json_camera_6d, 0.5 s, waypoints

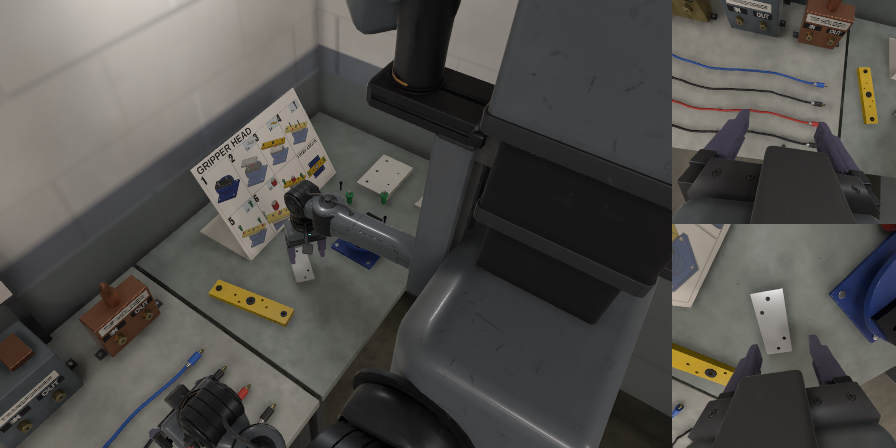R -76 78 1314, 0 65 76, 95 -23 20, 68. L -265 319 861, -46 29 84, 58 -61 53, 94. Base. Camera 1116, 0 -65 -76
{"right": {"position": [-0.076, 0.078, 1.314], "rotation": [-0.303, -0.722, 0.622, 0.953, -0.228, 0.200], "gripper": 0.068}, "left": {"position": [-0.265, 0.319, 0.861], "rotation": [-0.667, -0.736, -0.116, 0.584, -0.613, 0.532], "gripper": 0.094}, "base": [0.000, 0.000, 0.000]}

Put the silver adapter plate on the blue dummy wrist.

{"right": {"position": [-0.074, 0.080, 1.314], "rotation": [-0.303, -0.720, 0.624, 0.953, -0.229, 0.198], "gripper": 0.068}, "left": {"position": [-0.264, 0.320, 0.860], "rotation": [-0.668, -0.735, -0.114, 0.583, -0.613, 0.533], "gripper": 0.094}, "base": [0.023, 0.000, 0.000]}
